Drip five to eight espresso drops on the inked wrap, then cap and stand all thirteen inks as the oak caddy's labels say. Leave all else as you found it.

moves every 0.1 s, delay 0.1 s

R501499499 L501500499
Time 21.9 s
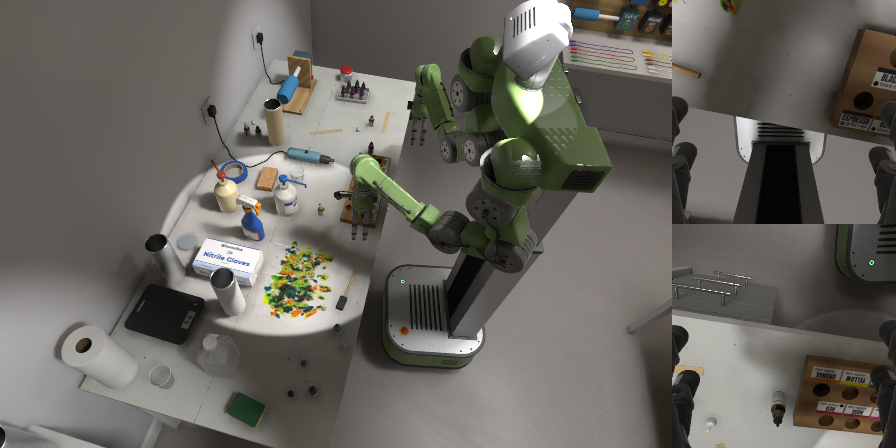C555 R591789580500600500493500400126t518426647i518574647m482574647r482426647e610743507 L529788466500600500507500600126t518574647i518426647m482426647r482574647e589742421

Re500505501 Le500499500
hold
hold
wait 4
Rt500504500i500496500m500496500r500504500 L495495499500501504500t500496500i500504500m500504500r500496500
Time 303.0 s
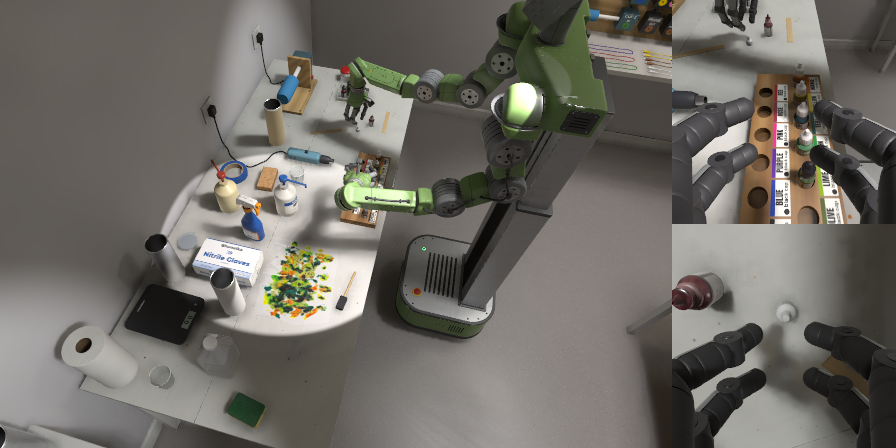C555 R532813625500600500436500424028t519478646i518522647m482522646r482478646e596740583 L533782515522547586597500475040t519527647i518472647m482473647r482528647e596749458

R499511498500494500500
R499519497500492500500
R500523497500492500500
R500521498500495500500
R500515499500498500500t500504500i500496500m500497500r500503500
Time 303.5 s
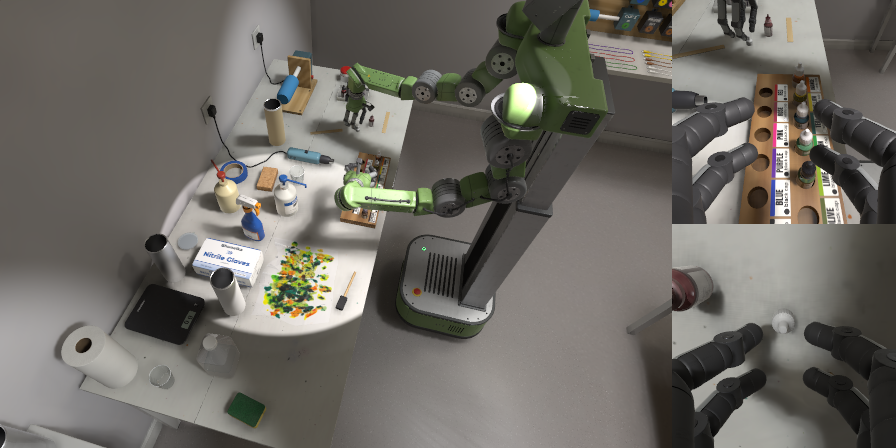C555 R531821624500600500444500417028t519478646i518522647m482522646r482478646e595741584 L532782515522547586597500475040t519527647i518472647m482473647r482528647e596749458

R501508499t500505500i500495500m500491500r500509500
R502503500i500495500m500496500r500504500
R502501500t500505500i500495500m500496500r500504500
Rt500505500i500495500m500496500r500504500
R501500499t500502499i500496499m500496499r500504499
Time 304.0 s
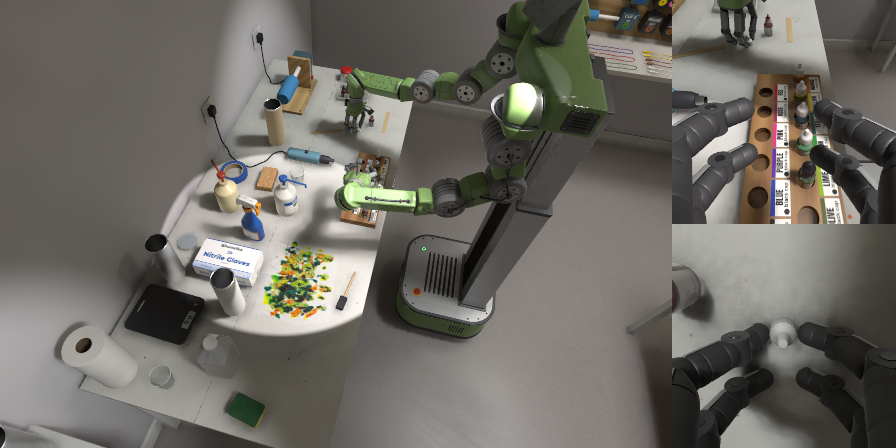C555 R531825624500600500446500416017t519484646i518517647m482516646r482484646e594741584 L533782515522547586597500475040t519527647i518472647m482473647r482528647e596749458

Rt500513494i500480491m500480491r500520491
Rt500522488i500467481m500469482r500531482
Ri500469482m500474484r500526484
Ri500470484m500479488r500521488
Rt500520490i500471485m500480489r500520489
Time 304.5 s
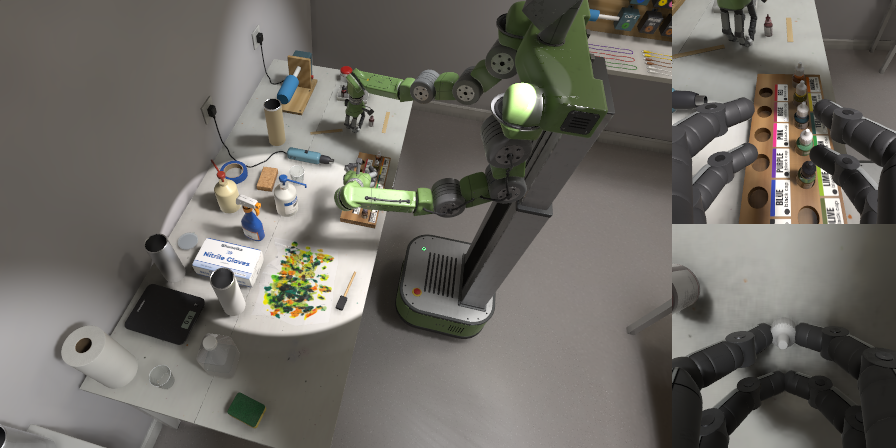C555 R531826624501600500446500416011t519487645i518514645m482505642r482495642e594741584 L532782515522547586597500475040t519527647i518472647m482473647r482528647e596749458

R501497499i500472486
R501493499t500520491m500481490r500519490
R501485500t500519491
R502474500i500473486m500482490r500518490
R506464503500503500500t500518492i500474487m500483491r500517491
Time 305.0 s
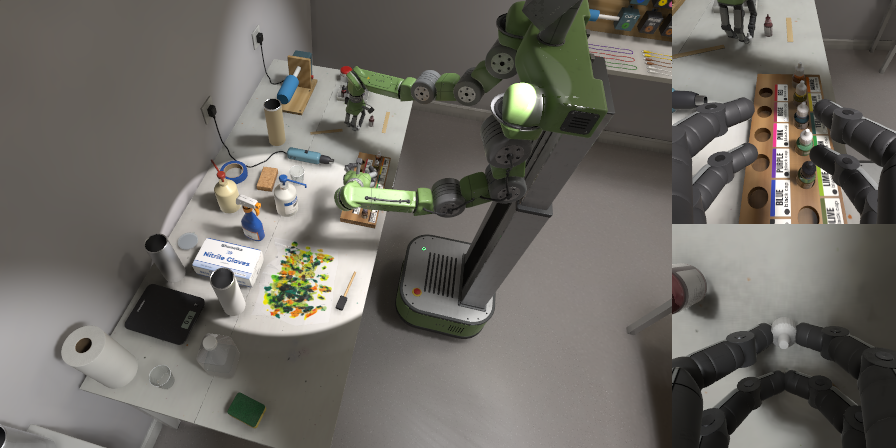C555 R531822624500600500446500416011t519487646i518514645m482505643r482495643e594741584 L532782515522547586597500475040t519527647i518472647m482473647r482528647e596749458

R515460508500509500500t500517492i500475488
R524461515500516500500m500484492r500516492
R533466520500522500500t500516493i500476489m500485492r500515492
R535474521500523500500i500477489
R527484516499518499500t500515493i500477490m500486493r500514493
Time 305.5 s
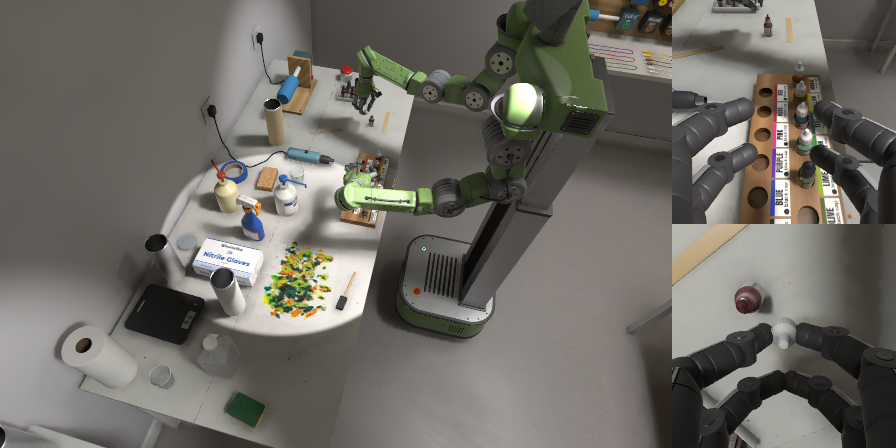C555 R542803631499600501427500432011t519487646i518514646m482505643r482495643e602740583 L533782515522547586597500475040t519527647i518472647m482473647r482528647e596749458

R517491510499511499500i500478490
R507496504500505499500m500487493r500513493 L500500499
Rt500515494i500479491m500487494
Rt500514494r500513494
Rm500488494r500512494
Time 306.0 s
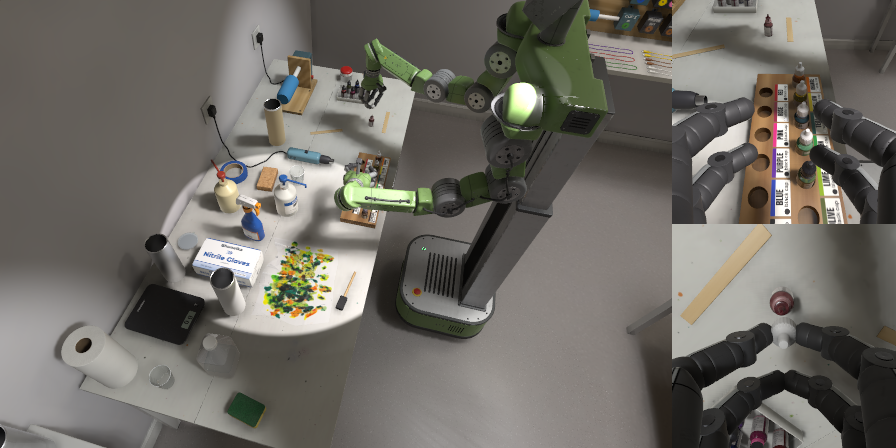C555 R547800634500600500418500443011t519487646i518514646m482506643r482495643e606740584 L532782515522547586597500475040t519527647i518472647m482473647r482528647e596749458

Rt500513494i500480491
Ri500481492m500490495r500510495
R501502499502499498500i500482492
R500505498505498495500t500512494
R498510497509496489500t500512495
R496516496513494483500
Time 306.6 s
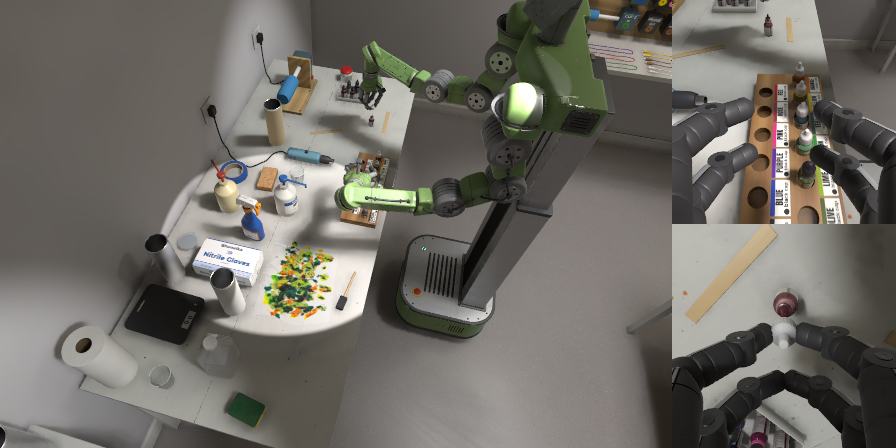C555 R547801634505600505419507441012t519487646i518514646m482506643r482494643e605740584 L533782515522547586597500475040t519527647i518472647m482473647r482528647e596749458

R496520495515493481500t500513495i500481492
R497522495514494482500e472492493 Le499501500
R498520496510496487500
R499515497506497492500t500512495i500482493m500491496r500509496
R501510499i500483493
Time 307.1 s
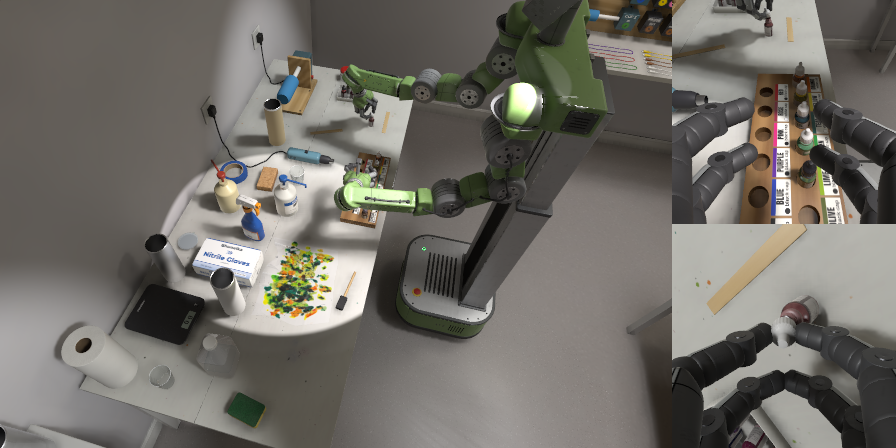C555 R546812633532591527433542439012t519487646i518514646m482506643r482494643e593737580 L532782515522547586597500475040t519527647i518472647m482473647r482528647e596750458

R502504500
R501501499t500511496i500485494m500493497r500507497
Rt500510496
R501501499500500500500i500486494
Rt500510496i500487495m500494497r500506497
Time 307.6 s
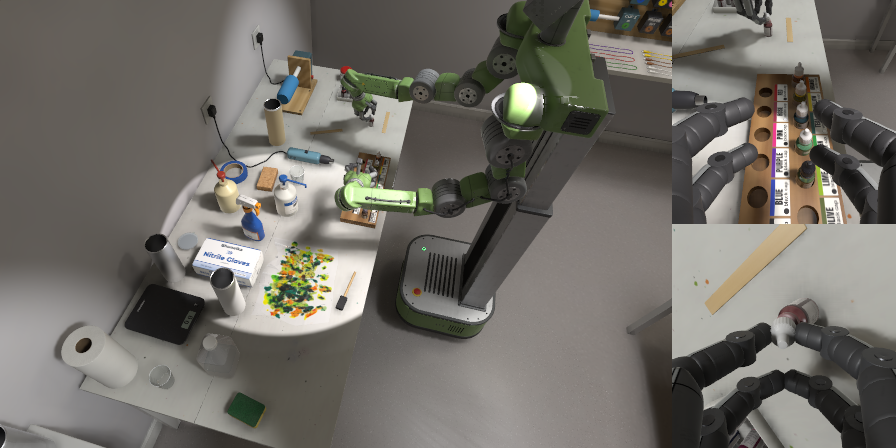C555 R546814633533590529434544439012t519486646i518514646m482506644r482494644e591737580 L533782515522547586597500475040t519527647i518472647m482473647r482528647e596750458

hold
R502499499
R502497499
R502497500499500501500
R502497501498500503500
R504498502495500506500
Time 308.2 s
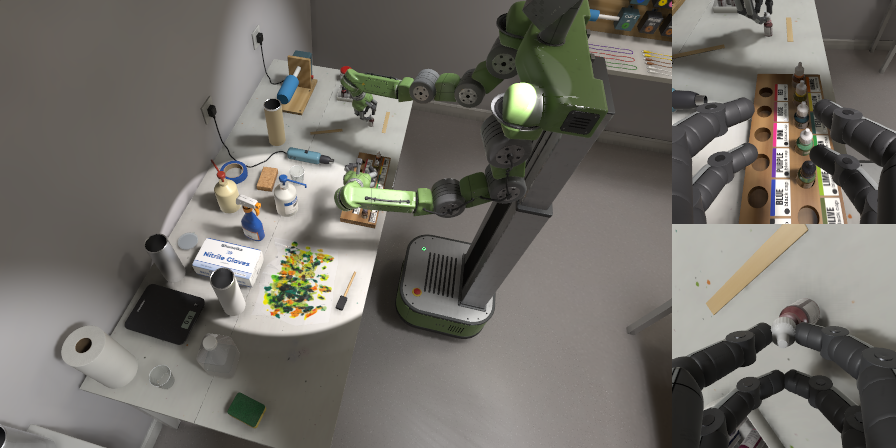C555 R546813633533590528434544439012t519486646i518514646m482506643r482494643e592738580 L532782515522547586597500475040t519527647i518472647m482473647r482528647e596750458

R505498502492500509500
R505498503491500510500
R505498503491500510500
R504499502491500510500
R503499502491500510500
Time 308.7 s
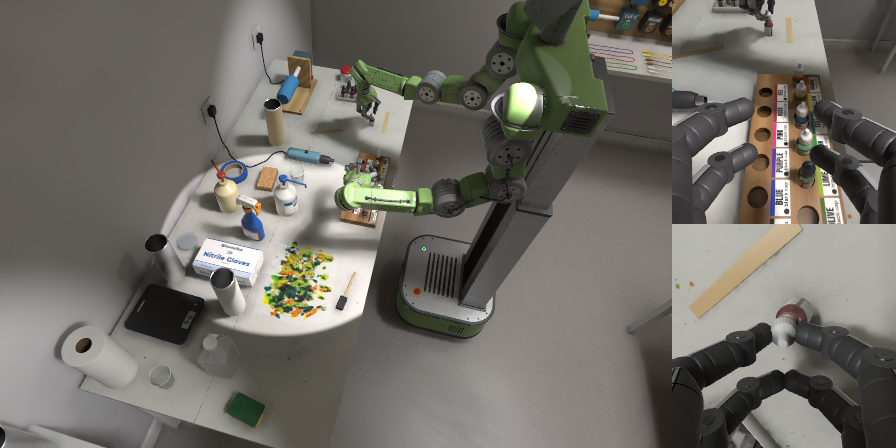C555 R548813634520597516429525435012t519486646i518514646m482506643r482494643e599740582 L533782515522547586597500475040t519527647i518472647m482473647r482528647e596750458

R503500502492500509500
R503500501494500507500
R502500501495500506500
R502501500495500505500
R501502500496500504500
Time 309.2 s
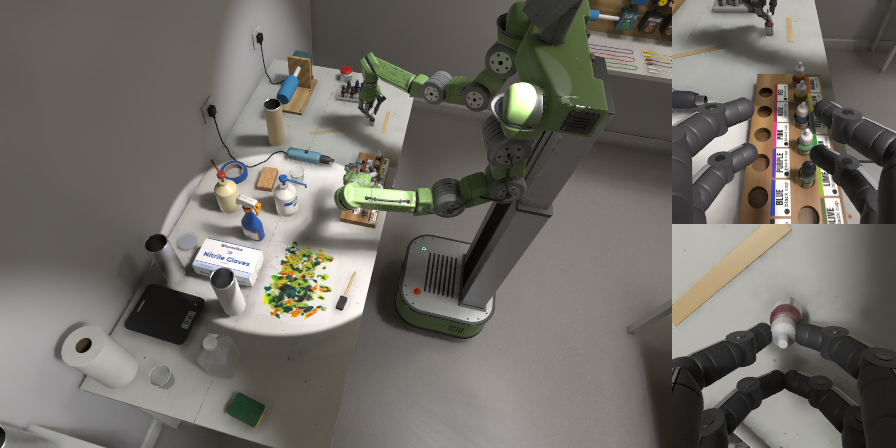C555 R548813635505600503426506432012t519486646i518514646m482506643r482494643e605742584 L532782515522547586597500475040t519527647i518472647m482473647r482528647e596750458

R501502499
R500502499499500501500
R500503498
R501503499500507500500
R503503500500516500500
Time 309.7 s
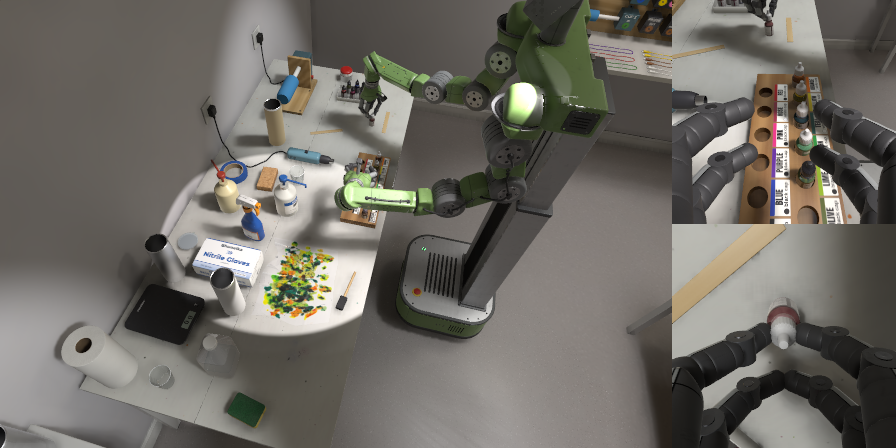C555 R548814635501600499426500432012t519486646i518514646m482506643r482494643e606743586 L533782515522547586597500475040t519527647i518472647m482473647r482528647e596750458

R505503501500528500500
R507503501500538500500
R509503501500544500500
R509503500500546500500
R509503499500546500500
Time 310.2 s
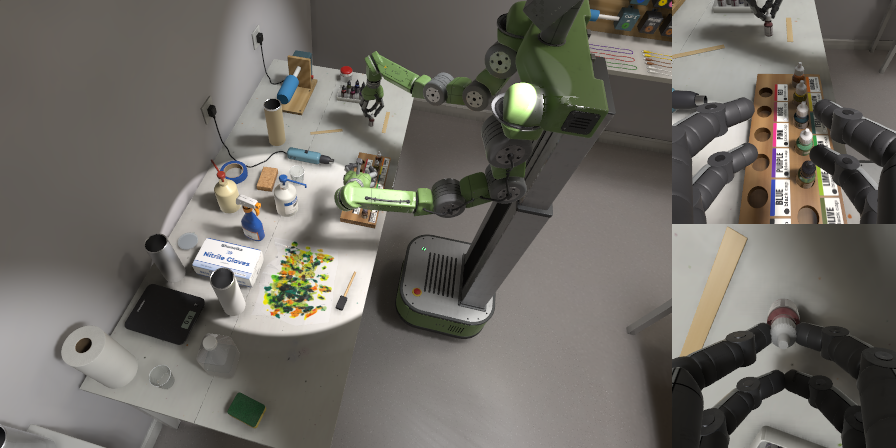C555 R550814636500600499402500478012t519486646i518514646m482506643r482494643e607745585 L533782515522547586597500475040t519527647i518472647m482473647r482528647e596750458

R509503498500546500500
R508503497500539499500
R506503497500530499500
R504503498500519499500
hold
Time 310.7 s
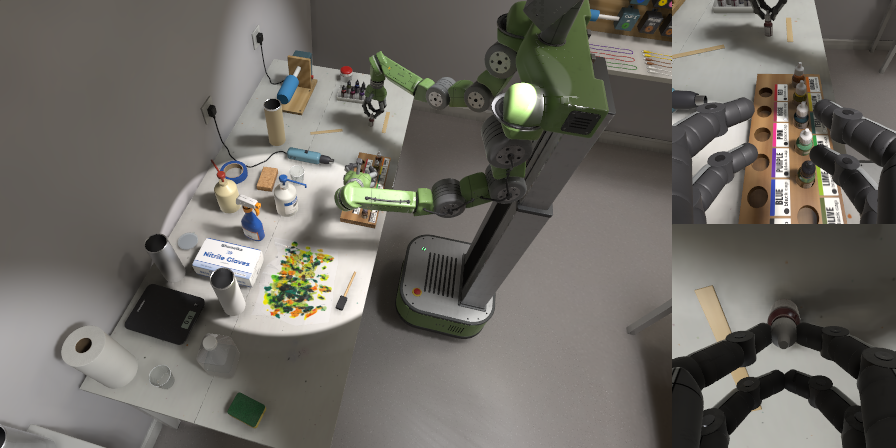C555 R553814635499600498412500548012t519486646i518514646m482506643r482494643e610749584 L533782515522547586597500475040t519527647i518472647m482473647r482528647e596750458

hold
R502499499
R501494498500498500500
R499488495500489500500
R497483491499479501500
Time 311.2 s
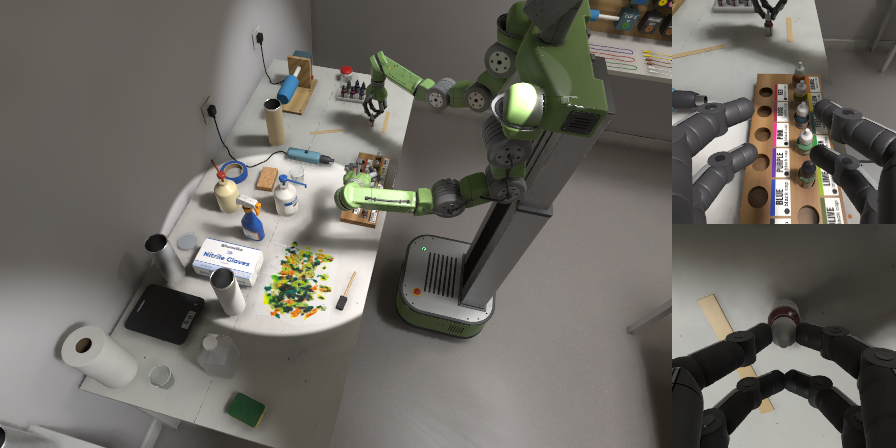C555 R553814635500600498415501553012t519486646i518514646m482506643r482494643e611749584 L532782515522547586597500475040t519527647i518472647m482473647r482528647e596750458

R494484483498466502500
R491485478497455503500
R490486474496449504500
R490487473496447505500
R491488470496446506500
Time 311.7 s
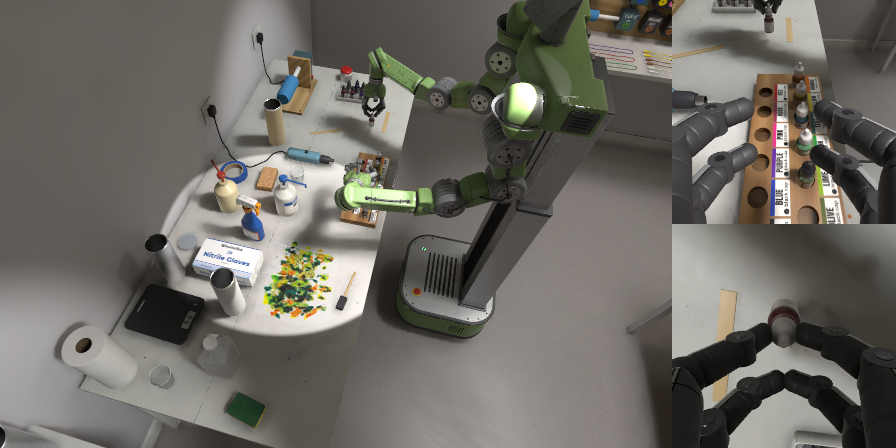C555 R549806626498600493400497491012t519486646i518514646m482506643r482494643e610746581 L533782515522547586597500475040t519527647i518472647m482473647r482528647e596750458

R491487469497445507500
R492486468497446508500
R493486467497446509500
R495486466497447510500
R496486466498447511500
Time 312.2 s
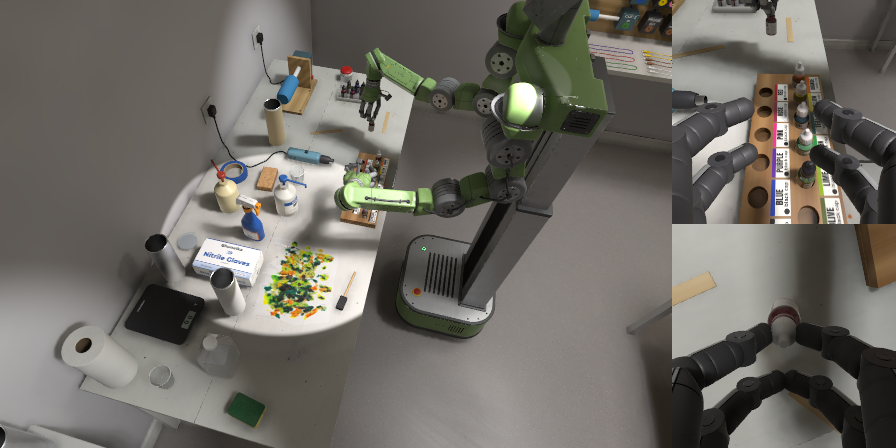C555 R545799609496599485453484413012t519486646i518514646m482506643r482494643e611743575 L532782515522547586597500475040t519527647i518472647m482473647r482528647e596750458

R498485465498447512500
R499485465498446512500
R501485466499447513500
R502485467499447514500
R504486468499448515500
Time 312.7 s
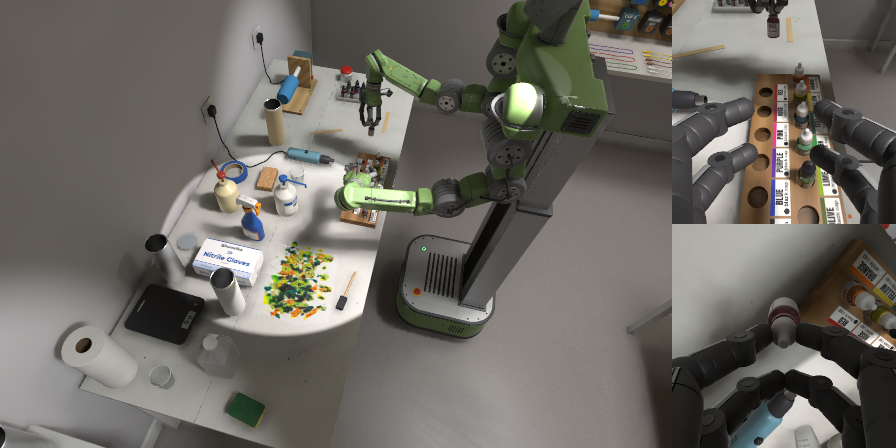C555 R543792591493597477549483414012t519486646i518514646m482506643r482494643e615740569 L532782515522547586597500475040t519527647i518472647m482473647r482528647e596750458

R505486470499448516500
R506487471499448517500
R506487472500448518500e509501492
R506487473500449519500e508508493 Le499498500
R506488475500449519500e507507494
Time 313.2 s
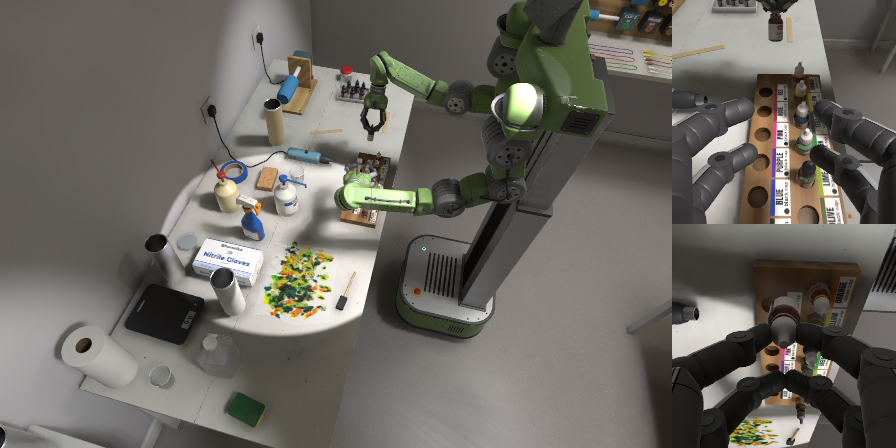C555 R545785575491594469599507491012t519486646i518514646m482506643r482494643e620737563 L532782515522547586597500475040t519527647i518472647m482473647r482528647e596750458

R505488476500449520500e506504495
R505490478501450521500e506503495
R504490479501450523500e506503496
R503490480501451523500e505500496 L501499501t500502500i500499500m500498500r500501500
R502492482501454522500e502503498 L503499507e499499500
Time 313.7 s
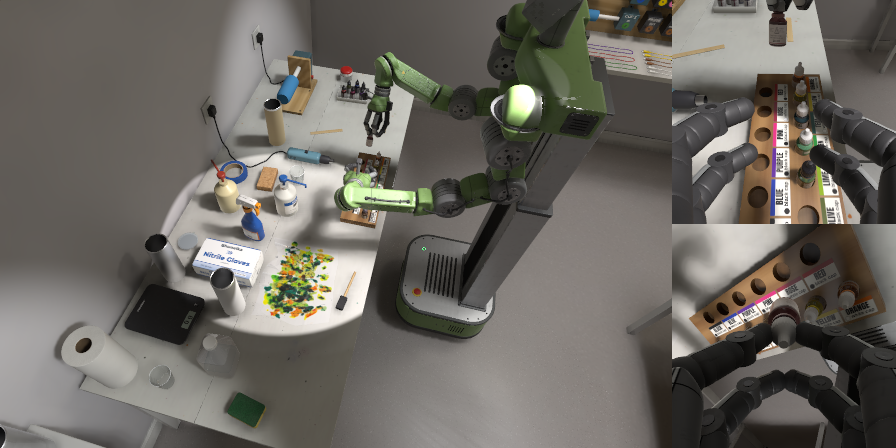C555 R547779563488591461560538570012t519486646i518514646m482506643r482494643e624740560 L532782515522547586597500475040t519527647i518472647m482473647r482528647e596750458

R500492485501460520500e501502498 L505498516
R500495489501472514500e500502499 L508497530e502500503
R500497494501483509500 L510496541499500500500
R501499498500492504500 L512499546
L512502546
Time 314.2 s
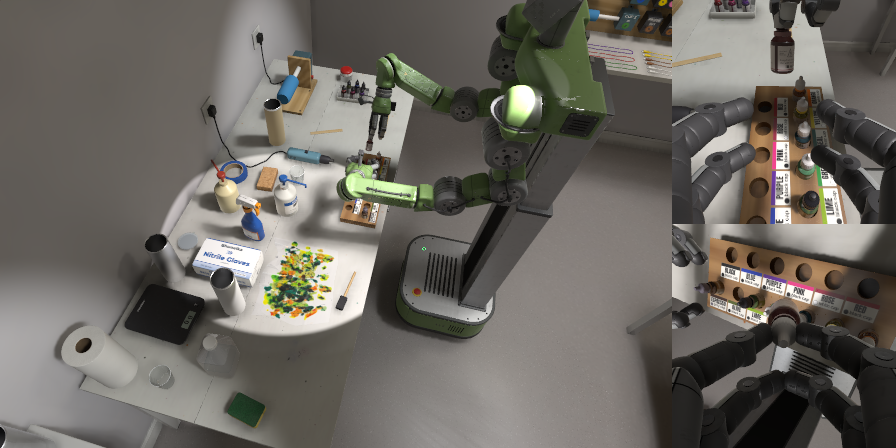C555 R547776556487588455496545589012t519486646i518514646m482506643r482494643e625741559 L535781526523547585597500474042t519529647i518471647m482471647r482529647e597749461

L511506539
L509508531
L507509522
L505507515t500496500i500503500m500503500r500497500
L503505508t500491500i500508500m500509500r500492500
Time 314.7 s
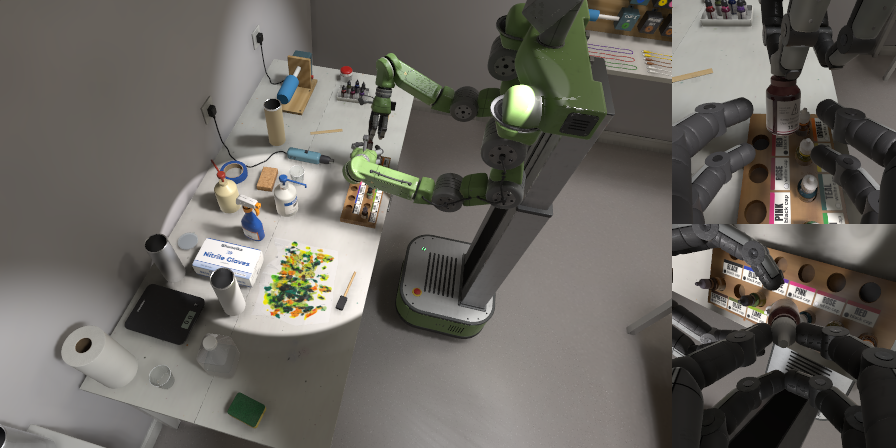C555 R547776556487588455493545589012t519486646i518514646m482506643r482494643e625741559 L540785545523548585597500474042t519529647i518471647m482471647r482529647e598751465

L502502504t500487500i500512500m500512500r500488500
Lt500487500i500512500m500512500r500488500
Lt500494500i500512500m500511500r500489500
Lt500500499i500500499m500506500r500495500
Lt500496498i500504498m500501499r500499499
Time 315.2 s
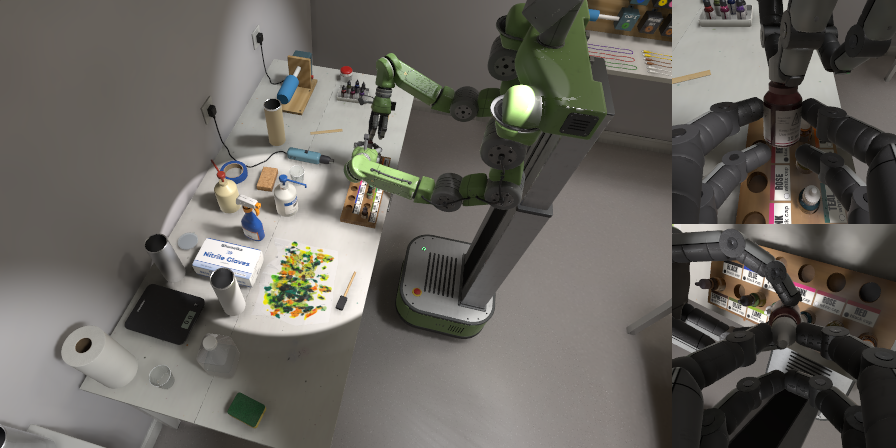C555 R547776556487588455494545589012t519486646i518514646m482506643r482494643e625741559 L541786548523547585597500474022t519518648i518480648m482484647r482515647e598752466

R501499499 Lt500483494i500520492m500515493r500485493
Lt500472488i500536483m500530483r500470483
R501499499500501500500 Lt500465480i500547470m500538473r500462473
R501499498499509495500 Lt500467481i500546471m500531478r500469478
R501499496497520490500 Lt500469482i500545473m500529480r500471480
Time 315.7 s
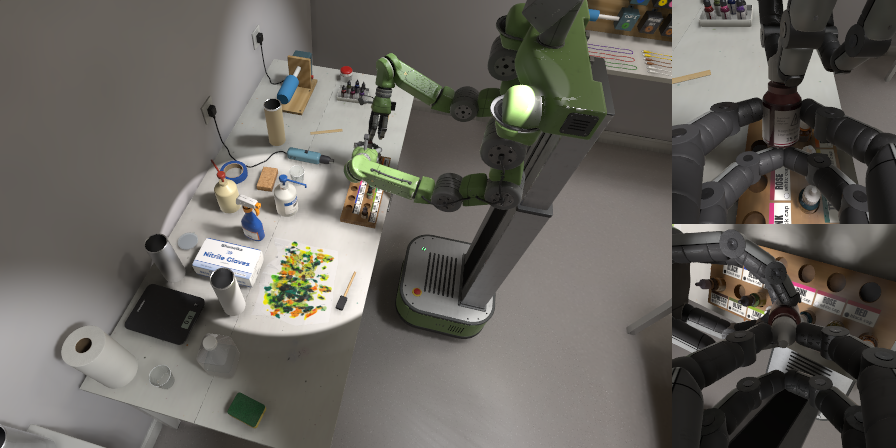C555 R547776555487588455494545589012t519486646i518514646m482506643r482494643e625741559 L541786548522547585597500475019t519516647i518480647m482495643r482505642e598752466

R500498494496532484500 Lt500470483i500543474m500528481r500472481
R498496492495542479500
R497496493494546476500
R496497494493547476500
R494497495493548476500
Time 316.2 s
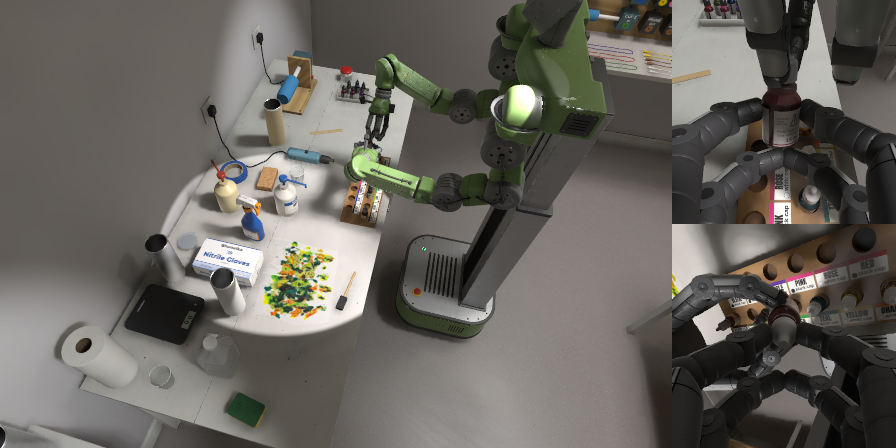C555 R546774553487589455557543570012t519486646i518514646m482506643r482494643e624743559 L541786548523548585597500474019t518515647i518480647m482495642r482505642e598752466

R494497496494547476500
R494498497493547475500
R493499499493547476500
R493499500494547476500
R493500502494547476500
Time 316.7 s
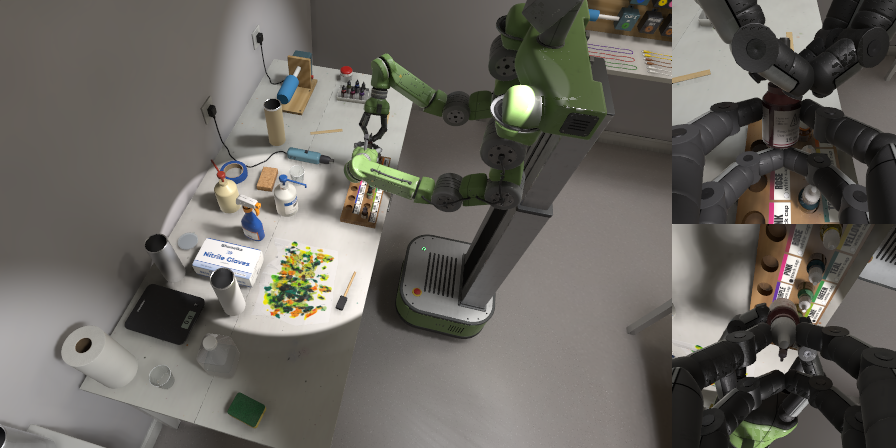C555 R542773551488589455599510493012t519486646i518514646m482506643r482494643e619747560 L541786548523548585597500474019t518515647i518480647m482495642r482505642e598752466

R494501503493547476500
R495502504493547476500e492501503
R496502505493547476500e495498503 Le499501500
R497503506494547475500e496499503
R499504506494547476500e497501503
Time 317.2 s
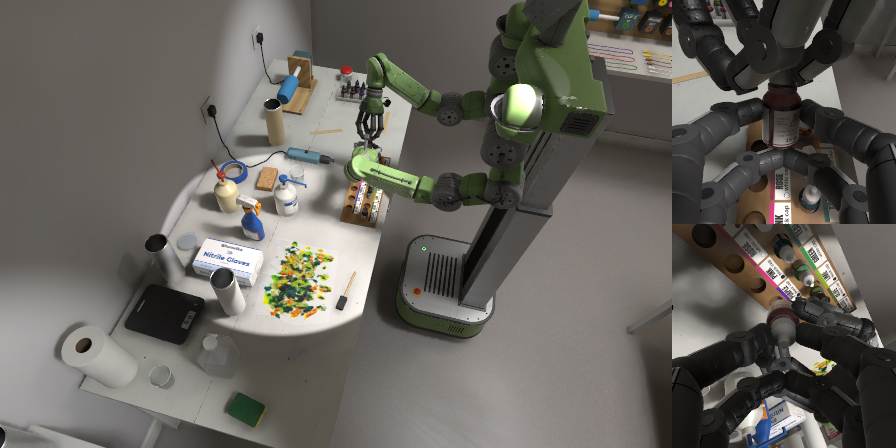C555 R538774553488588455555468423012t519486646i518514646m482506643r482494643e614748561 L540786548523547585597500474019t518515647i518480647m482495642r482505642e598752466

R500503507494547476500
R502504507493547476500
R503504506493548476500t500513494i500482493m500490495r500510495e500504503
R505504506494547476500t500522488i500469484m500477486r500523486e503501501
R507504505494547476500t500530482i500459474m500468477r500532477e504501501
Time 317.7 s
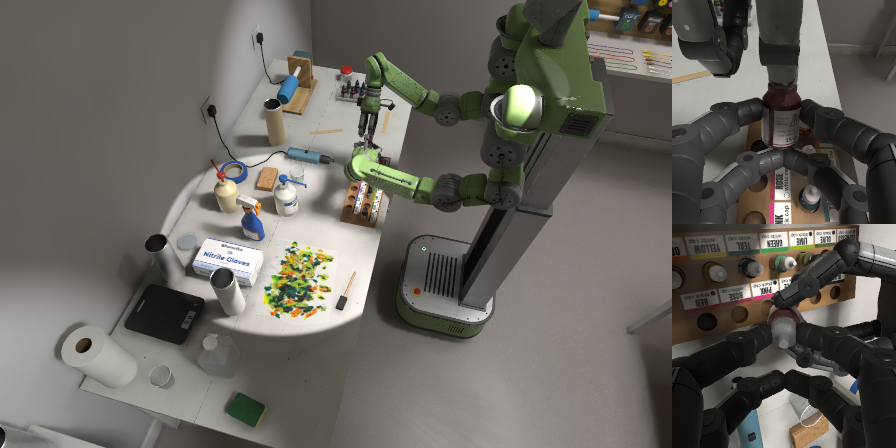C555 R538776557488588454463453420012t518487646i518514646m482506643r482494643e613750563 L541786548523547585597500474019t518515647i518480647m482495642r482505642e598752466

R508503504494547476500t500529482i500459473m500468477r500532477e505503500
R508502503494547476500t500529482i500458472m500468477r500532477e505503500
R508502501494547476500e506502499
R509502500493547476500e507502498
R509500498493547476500e507500498
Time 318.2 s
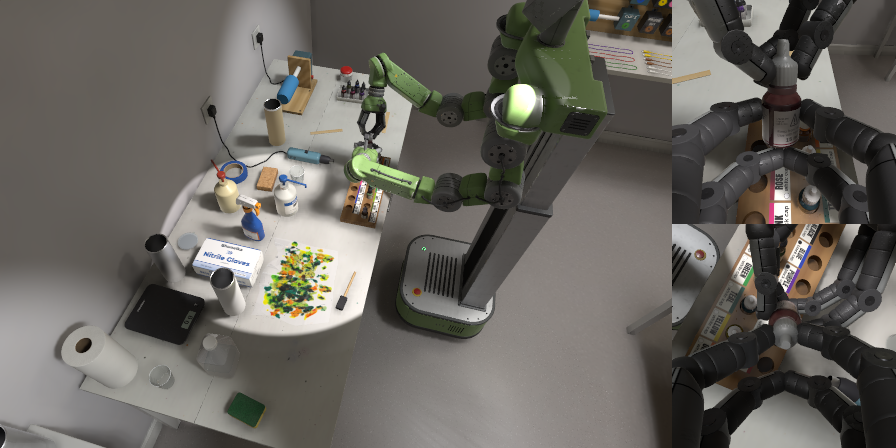C555 R541778559488588454403479486010t518488645i518514646m482505643r482495643e616751563 L541786548523547585597500474019t519515647i518480647m482495642r482505642e598752466

R509500497494546476500e508500497 Le499504500
R508499497495538480500e505500497
R506500497496527486500e503501498
R503499498498515492500
L500499500i500544473
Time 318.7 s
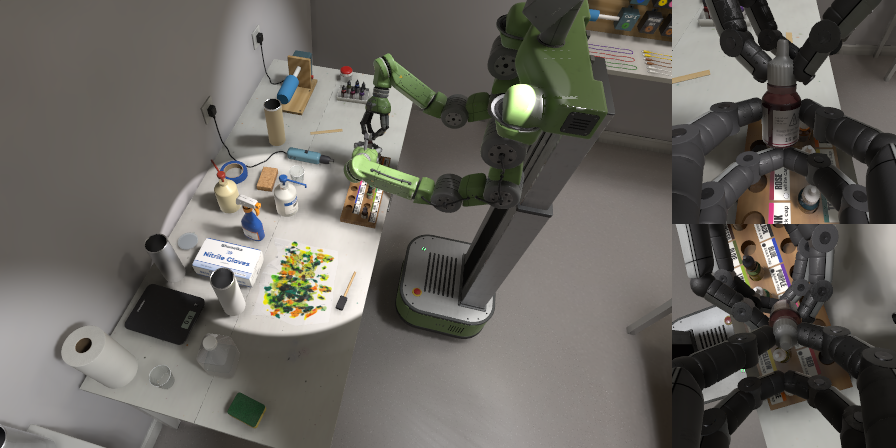C555 R545778558487588454417516554010t517488645i518515646m482505643r482495643e620751562 L541786548523547585597500474019t519515646i518480647m482495642r482505642e598753466

hold
hold
R503499498499510495500
R504499497498518491500t502528483i499457472r500532477 Li500545472m500529480r500471480
R503499497498514492500i499457472
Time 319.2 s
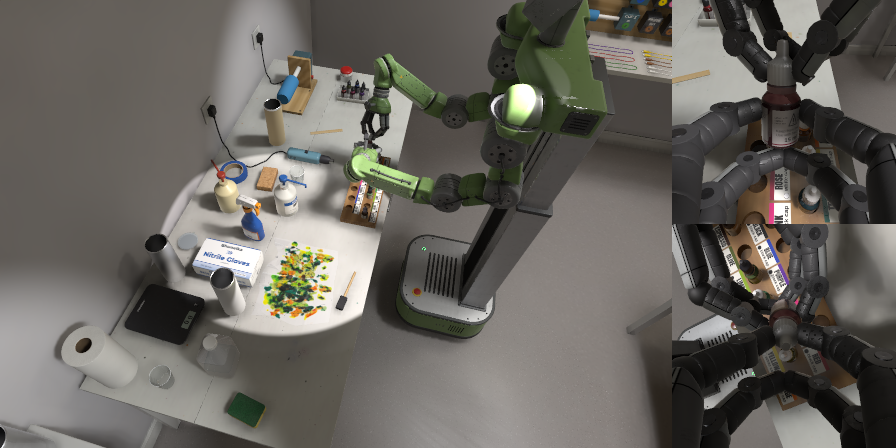C555 R545778558487588454424521562010t517488645i518515646m482505643r482495643e620751561 L541786548523548585597500474019t519515646i518480647m482495642r482505642e598753466

Ri498457472
R501500499499502499500i498457472 Li500548469
Ri498457472 Lt500472485i500549468m500530479r500470479
Ri498457472
Ri498457472 Lt500478490i500540478m500524485r500476485
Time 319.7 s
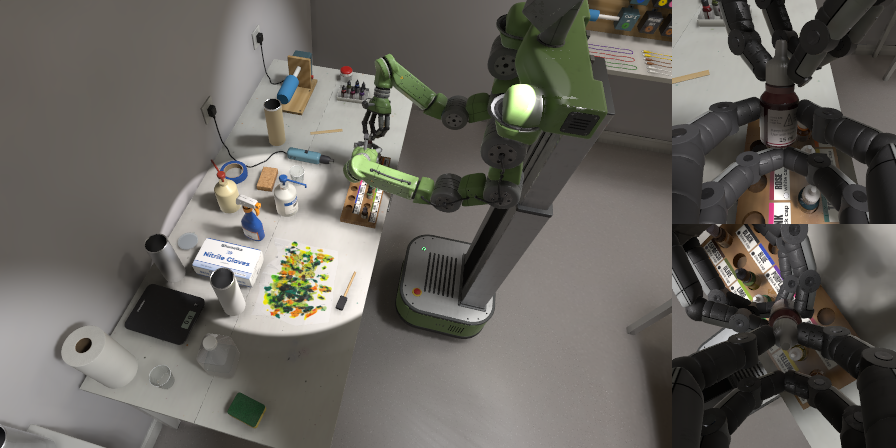C555 R546778558487588454434527570010t517488645i518515646m482505643r482495643e621752561 L541786548523547585596500474019t518513645i518479648m482495642r482505642e598753466

Ri498457472 Lt500492497i500515495m500509496r500491496
Ri498457472 Lt500501500i500499500m500499500r500501500
Ri498457472 Lt500501500i500499500
Ri498457472 Lt500502500i500498500m500499500r500501500
Ri498457471 Lt500501500i500497500m500499500r500501500
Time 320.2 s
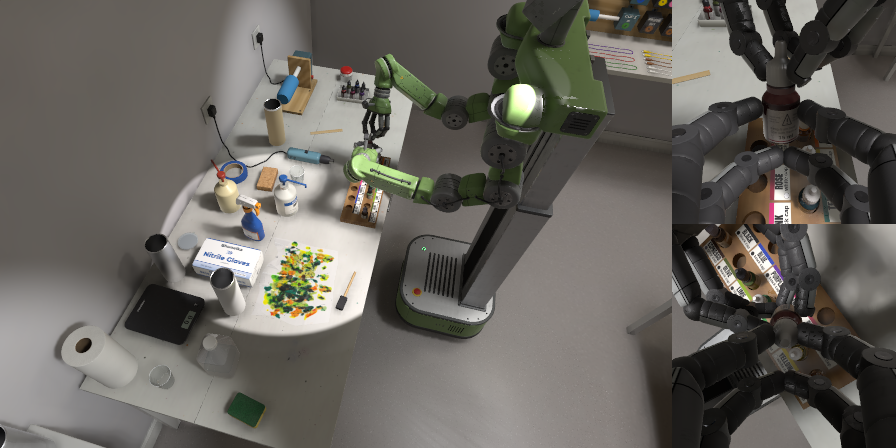C555 R546778558487588455434527571010t519488645i518514646m482505643r482495643e621752561 L540786548523547585597500474022t518516646i518478648m482493643r482507643e598753466

Ri498457471 Lt500505500i500495500m500493501r500507501
Rt500528484i498457471 Lt500512500i500492499m500483502r500517502
Ri498457471 Lt500513500i500496499m500483503r500517503
Ri498457471 Lt500507500m500487502r500513502
Ri498457471 Lt500501500i500501499m500493501r500507501
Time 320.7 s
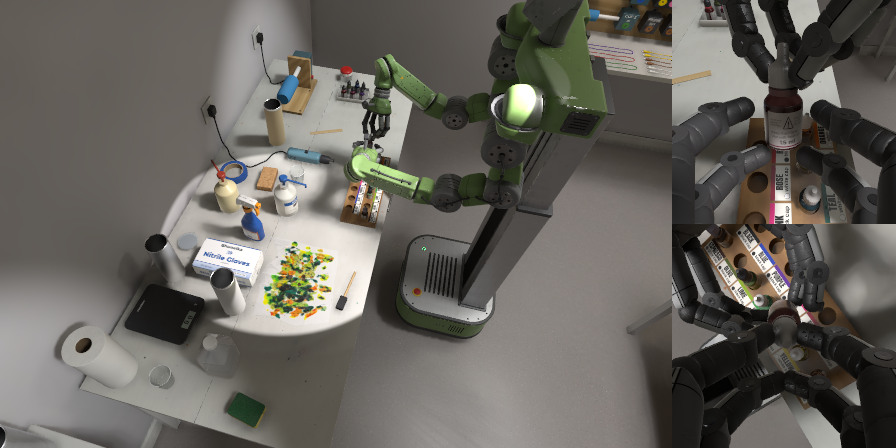C555 R546778557487588454434527570010t519488645i518514646m482505643r482495643e621752561 L540786548523547585597500475041t518528646i518471648m482480645r482520645e598753466

Ri498457471 Lt500498500
Ri498457471 L501499499m500498500r500502500
R501498501501499500500i498457471 L500498496r500502501
R500497502503497501500i498457471 L499496492
R496501501508491502500i498457471 L499492485
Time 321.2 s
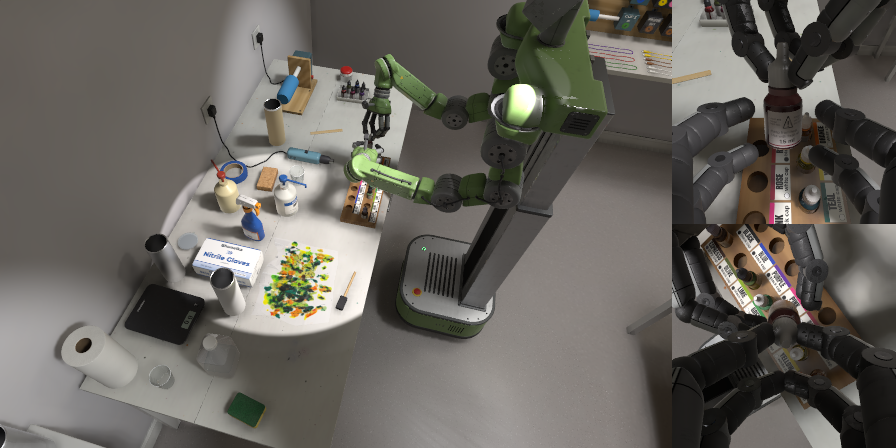C555 R546778558487588455434527570010t519488645i518514646m482505643r482495643e620752561 L540786547522547585597500475040t518528646i518472647m482473646r482527646e598753465

R491507500514485502500i498457471 L500490479
R485515499520479502500i498457471 L506491471
R482522497523475502500i498457471 L513493465
R482523495523474501500i498457471 L520496463
R485520495520476499500i498457471 L523498465
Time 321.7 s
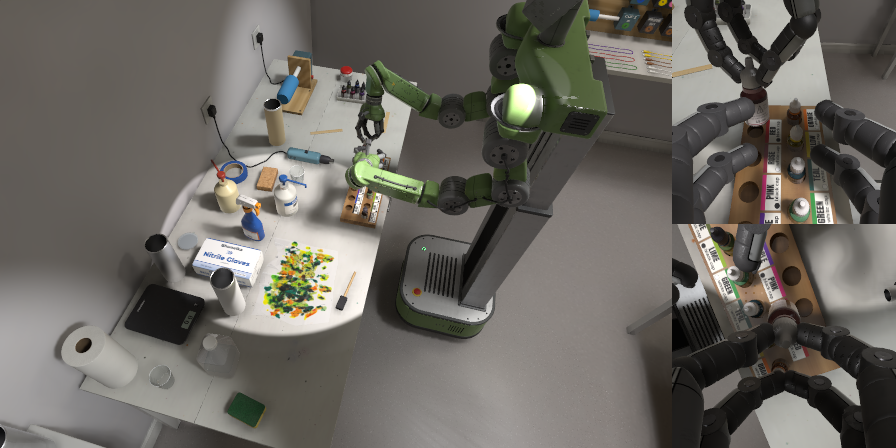C555 R540784558495597477415508552010t519488645i518514646m482505643r482495643e614749559 L542782535522547585597500475040t518528646i518472647m482473646r482528647e603752461

R489514496514483499500i498457471 L520499474
R493507498508490499500i498457471 L513500485
R497503500504495500500i498457471 L507500494
Ri498457471
Ri498457471
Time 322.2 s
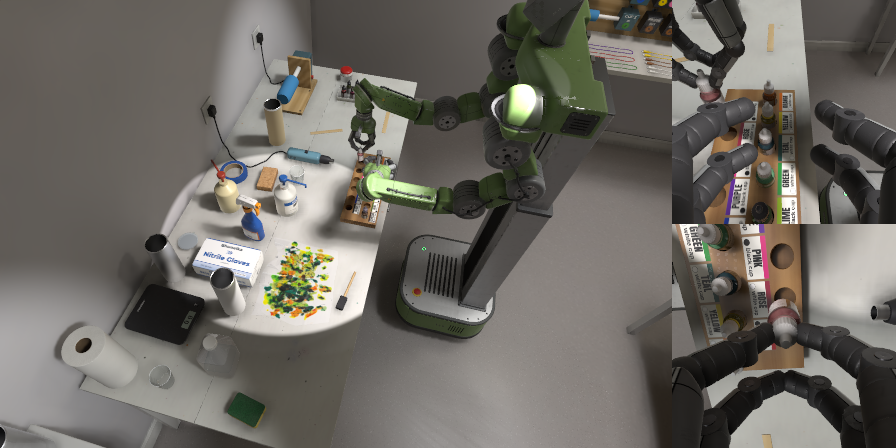C555 R535791557501600499404501528010t519488645i518514646m482505643r482495643e608748554 L550782523522547585597500475040t518528646i518472647m482473646r482528647e612751458

Ri499457471
R502500500i499457471
R502504500500499501500i499457470
R501510500500498501500i499457470
R501518500500495501500i499457470
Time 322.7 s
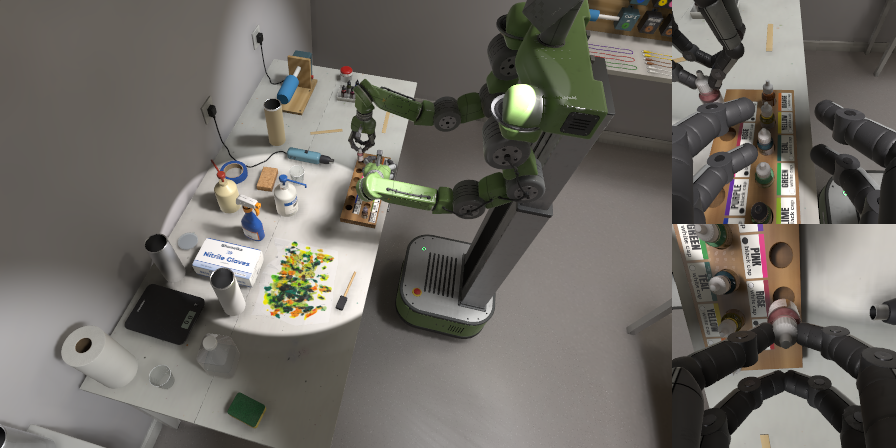C555 R535792558500600499404500527010t519488645i518514646m482505643r482495643e609748554 L550782524522547585597500475040t518528646i518472647m482473646r482528647e612751458

R501525501500493502500i499457470
R502529501500493502500
R501529501501494502500
R501526501501496502500
R501521500500498501500e504505500
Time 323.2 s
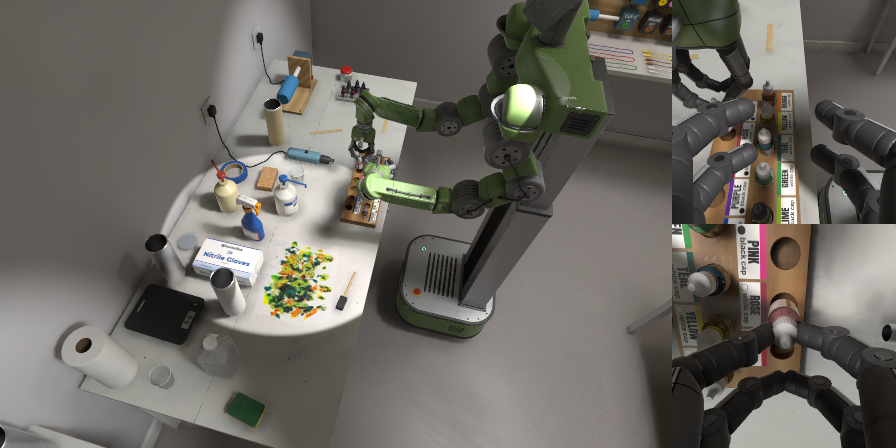C555 R535805558498600499401498517010t519488645i518514646m482505643r482495643e612755554 L550782524522547585597500475040t518528646i518472647m482473646r482528647e612751458

R502515500e502502500
R501510500e501502500
R501506500e501502500
R501502500
hold
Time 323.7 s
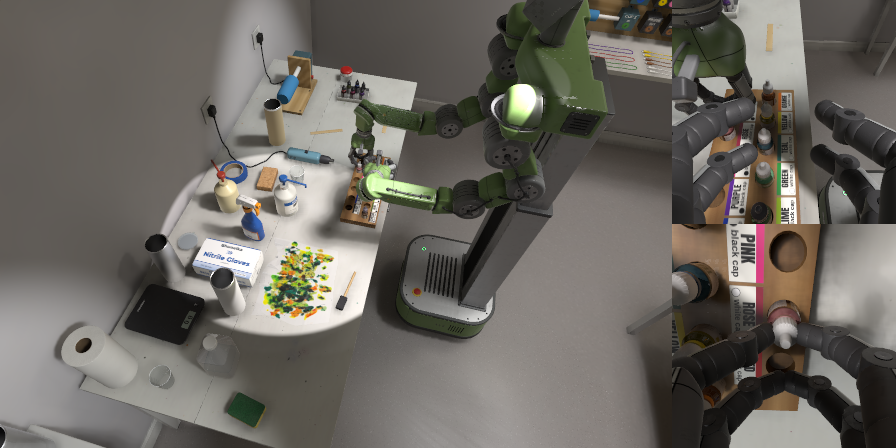C555 R535812558497600499401497515010t519488645i518514646m482505643r482495643e613756554 L550782524522547585597500475040t518528646i518472647m482473646r482528647e612751458

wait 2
Rt499522489i499465480m500475484r500525484
Rt500508497i500487495m500491496r500509496
Rt500499500i500500501m500500501r500500501
R501501500i500501500m500501500r500499500
Rt500499499i500501499m500501499r500499499
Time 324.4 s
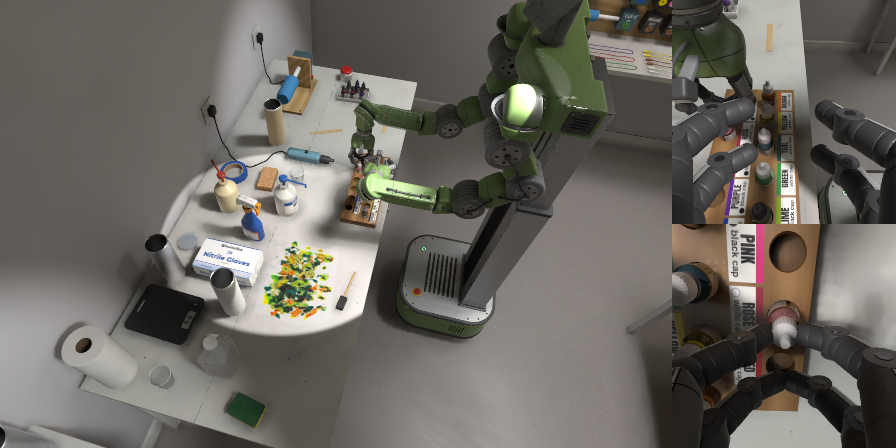C555 R535812558497600499401497515012t519487646i518515646m482506644r482494644e613756554 L550782524522547585597500475040t518528646i518472647m482473646r482528647e612751458

Rt500498499i500502499m500501499r500499499
R501500500t500494500i500505500m500507500r500493500
Rt500491501i500507500m500511502r500489502
Rt500494502i500504501m500511503r500488503
Rt500498501m500509502
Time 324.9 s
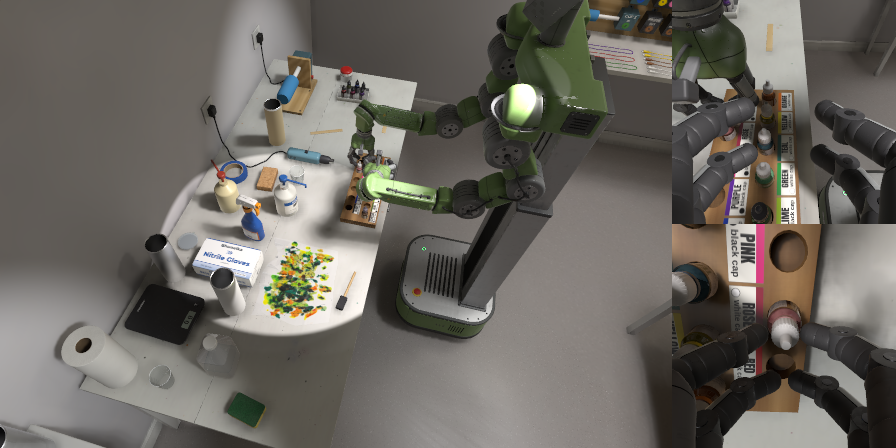C555 R535813558497600499401497515024t519480645i518520646m482512644r482488644e613756554 L550782524522547585597500475040t518528646i518472647m482473646r482528647e612751458

Rr500495501
R501495500m500503501r500497501
R501490500 L500499500t500498501i500503500m500502501r500496500
R501482502 L496496502496498498500t500496501i500505500m500504501r500494500
R502474506 L490492505491496497500t500495500i500505500m500504500
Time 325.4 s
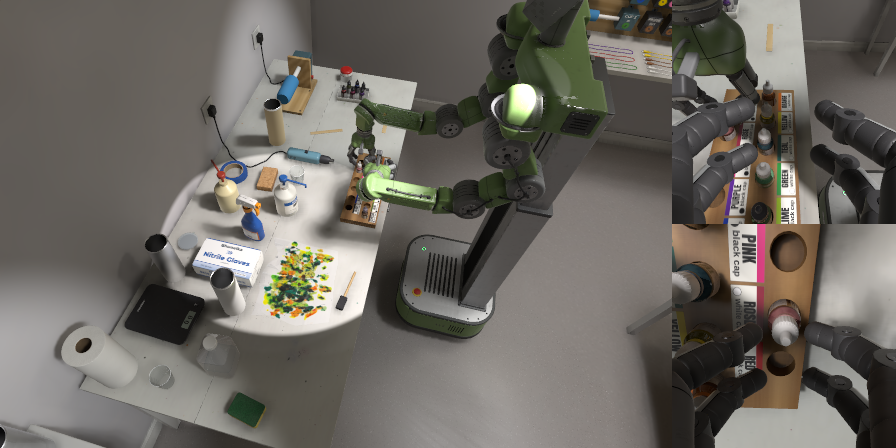C555 R535811558497600499401497515028t519478647i518522647m482522646r482479647e613756554 L550782524522547585597500475039t518528646i518472647m482473646r482528647e612751458

R504465513 L481484511483494495500i500505499m500505499r500495499
R506458519 L473478516476491494500t500489496i500516495m500516495r500484495
R507454524 L468473520471487493500t500496499i500505499m500505499r500495499
R508452528 L466472521469485494500t500501501i500498501m500498501r500503501
R508451530 L465471523469483496500
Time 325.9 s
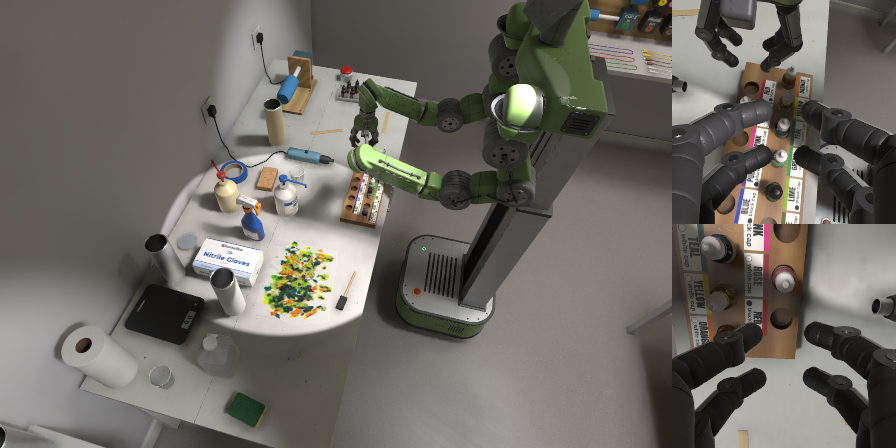C555 R537793565497600499401497515028t519478647i518522647m482522647r482478647e613750557 L538774529518571568598484490016t518517645i518485644m482485644r482514644e599743463

R508452529 L466471523470482498500
R508457526 L467472523471481499500
R507463522 L468473523473481501500i500499500
R505474515 L471476522475482503500
R504483509 L473478520477483504500e471463544
